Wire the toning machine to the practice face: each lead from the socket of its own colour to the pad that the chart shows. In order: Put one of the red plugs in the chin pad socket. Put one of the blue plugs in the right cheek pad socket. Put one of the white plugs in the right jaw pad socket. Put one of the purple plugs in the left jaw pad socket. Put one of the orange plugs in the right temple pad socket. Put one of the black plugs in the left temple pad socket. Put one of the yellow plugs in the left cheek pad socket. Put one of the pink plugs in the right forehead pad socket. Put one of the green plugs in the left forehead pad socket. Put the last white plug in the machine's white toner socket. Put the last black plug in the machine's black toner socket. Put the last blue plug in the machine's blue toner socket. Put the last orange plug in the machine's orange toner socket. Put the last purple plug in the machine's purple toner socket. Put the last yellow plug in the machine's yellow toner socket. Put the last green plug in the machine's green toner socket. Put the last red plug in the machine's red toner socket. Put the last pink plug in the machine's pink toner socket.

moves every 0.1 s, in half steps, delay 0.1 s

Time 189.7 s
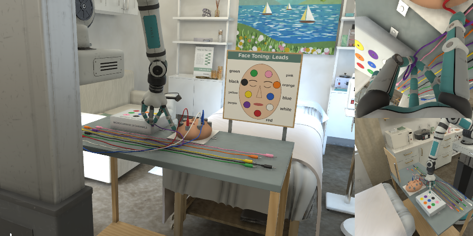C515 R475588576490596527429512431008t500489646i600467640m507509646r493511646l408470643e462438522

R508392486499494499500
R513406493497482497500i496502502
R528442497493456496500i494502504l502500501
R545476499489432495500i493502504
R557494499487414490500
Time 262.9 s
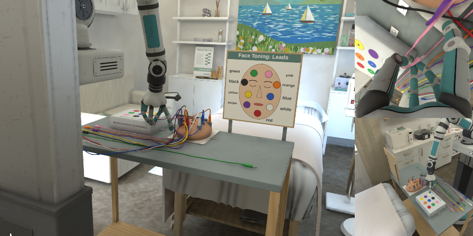C515 R474597577490596527429512431009t500487646i590471645m507511646r494510646l410471645e463442525

R496518504i504499498l496499498
R497514503t500505498i504499498m498496498r502496498l496499498
R497508500l497499498
Ri503499499l497499499
Ri502499499m497497498l498499499
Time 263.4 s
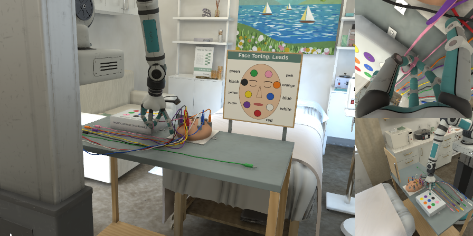C515 R474600578490596526429511431009t500487647i596469642m508510647r494509646l404469642e463445526

Rl498499499
Ri501500499
hold
hold
R503486494t500509495m495494496r503495497
R507470487t500510494i497501502m494493495r504494496l503501502
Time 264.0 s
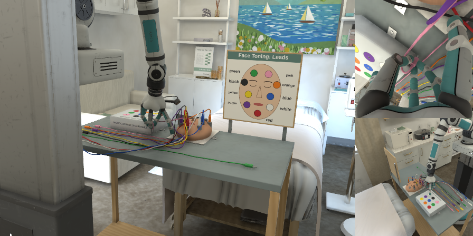C515 R474599578490596526429511431009t500487647i597469641m508510647r494509646l403469641e463444526

R510442481t500510494i495501503l505502502
R508410480l505502503
R508394486500498500500l504501502
R510398493499492499500
R526426505496474499500
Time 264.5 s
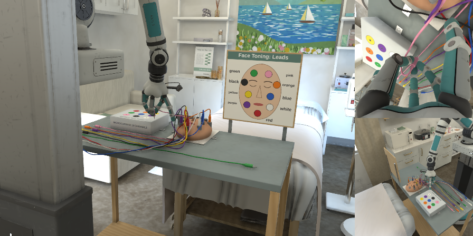C515 R476579575490596527430512430008t500488646i592470644m507510646r494509646l409470644e459427514

R548462516494448497500i498501500r505493496l502501501
R570488523491426495500
R581496525491414492500i498501501
R587498525493408490500
R587498525494406489500
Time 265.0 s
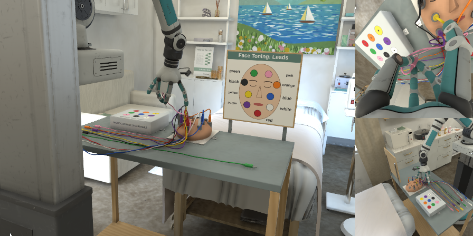C515 R494572581483598510492508401008t500488646i590471645m507510646r494509646l411471645e467435516

R584498525498404487500
R584498525500406486500
R585498527501406487500
R585498527504406487500
R583498524507408487500
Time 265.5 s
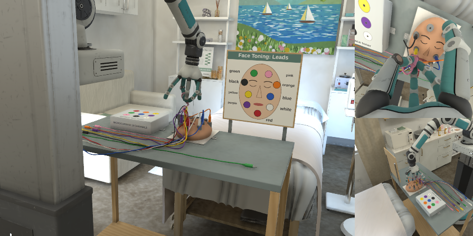C515 R518572588492600497573504432008t500488646i589471645m507510646r494509646l411471645e475449522

R578498523508410489500
R565514519505426491500
R544538512506450494500
R524552507504472496500
R510548501
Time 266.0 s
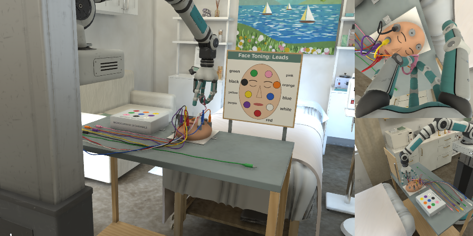C515 R533577592499600500598501482008t500488646i589471645m507510646r494509646l411471645e480462524

R501530499
R497510497
R497500497
hold
hold
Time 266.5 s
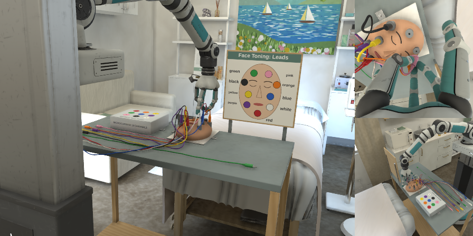C515 R533583593500600500599500484008t500488646i589471645m507510646r494509646l411471645e481464525

hold
hold
R497508497
R496520496t500508496m496494496r504494496
R496522496t500507497r503495497
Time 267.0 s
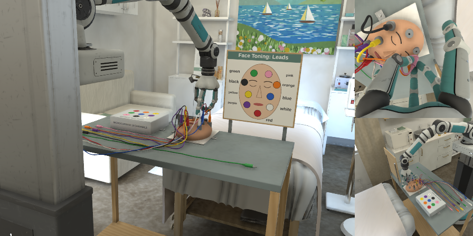C515 R533585592500600500599500484008t500488646i589471645m507510646r494509646l411471645e481466525

R497516497m496495497
R500512497t500507496r503496497
R500508497
R500502503t500506497i501500499l499499499
R502498510
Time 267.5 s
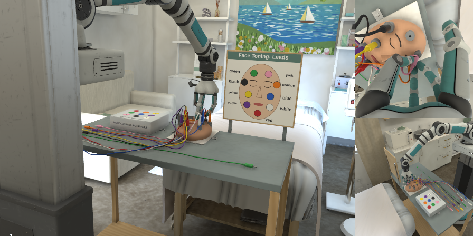C515 R533589593500600500599500484008t500488646i589471645m507511647r493510646l411471645e481468526

R503500511i502499499m497495497l498499499
R504502510i502499499r503496498
R501500504i502499499l498499499
hold
hold
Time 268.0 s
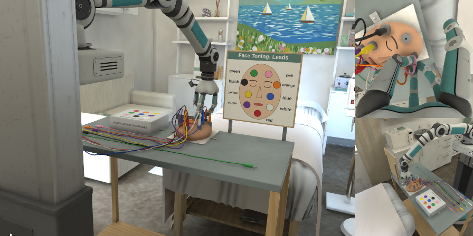C515 R533588595500600500599500484008t500488647i592470644m507511647r493509646l409470644e481471526

Rt500508495i503499499m495493496r504494496l497499499
R501498499t500518489i504499498m490486490r509487490l495499498
Rt500527480m485478482r515480483l497500499
Rt500529476i499501501m484477479r516478480l501501500
R500504497t500526480i496501502m486479482r515480483
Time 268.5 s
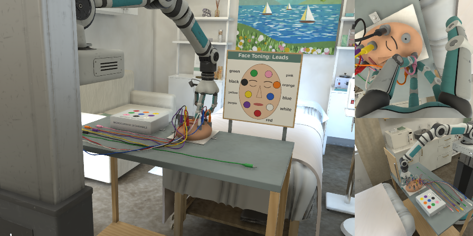C515 R533589595500600500599500484005t500490645i595470643m506510646r494508646l406470643e481471526

R500510497t500525481i495501502r514481484l504501502
R499516496t500522485m488482486r512483487l505501502
R499520496t500524482i497501501m486479483r514481484
R497524494t500527479m485477481r515479482
R497530494t500528477m484476479r516478480
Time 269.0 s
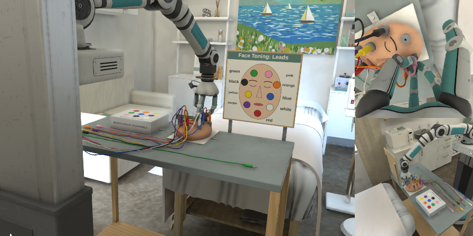C515 R533591595501600501599499484005t500490645i589471645m506510646r494508645l411471645e482472527

R497534494
R496538493
Rt500528478m485477480r516479481
hold
hold
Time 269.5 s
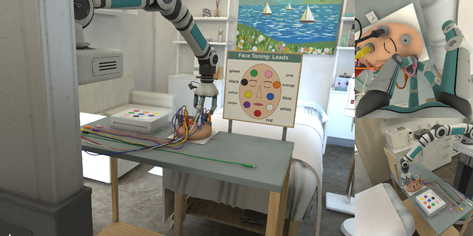C515 R533591595501600501599499484005t500490645i589471645m506510645r494508645l411471645e482473527

hold
R497526494
R499516496
R500506497
R500500497m485477481
R500498497t500520486i506498497m489483487r511485488l494498497
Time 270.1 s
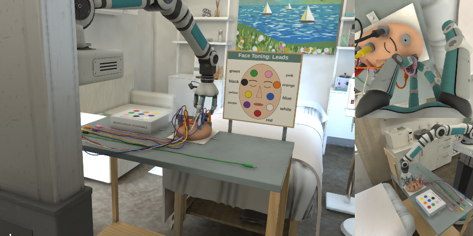C515 R533591595500600500599500484005t500490645i589471645m506510646r494508645l411471645e482472527

Rt500505496i513496493m498495496r502498497l487496493
Rt500493501i517494489m504504500r496506501l483495489
Rt500491502i513496491m505506501r495508502l487496491
Rt500491502i511497492m505506501r495508502l490497492
Rt500492502m503503501r497504501l494498495
